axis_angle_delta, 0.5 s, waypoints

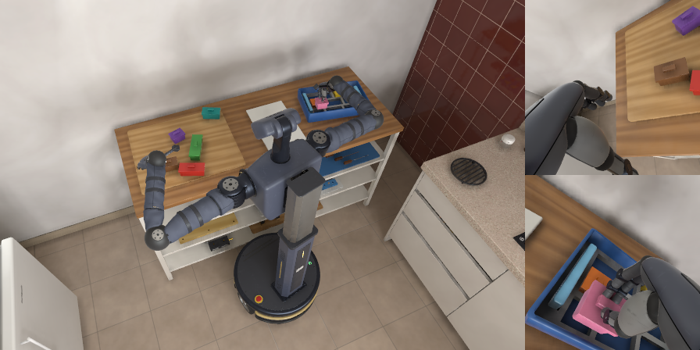R 453 -626 134, 1 0 -100, 92 -39 1, 10, tips 14 34 123, 23 60 125, 5 60 125, -10 43 56, -22 42 51. L 418 414 242, 0 0 -100, -99 -15 0, 96, tips 15 12 123, 21 -106 124, 4 -106 125, -13 -107 122, -28 -104 102. Base. Camera -690 633 1572, 49 -36 -79, -58 -81 1

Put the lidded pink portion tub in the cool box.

right position: -0.1 0.2 -4.9; rotation: 0.13 -0.86 0.49 1.8; gripper: 0.0; thumb: 0.1 2.4 -1.0; index: -0.2 -1.2 -0.4; middle: 0.1 -1.2 -0.6; ring: 0.0 0.0 0.0; little: 0.0 0.0 0.0
left position: 0.0 0.0 0.0
base: 0.0 0.0 0.0
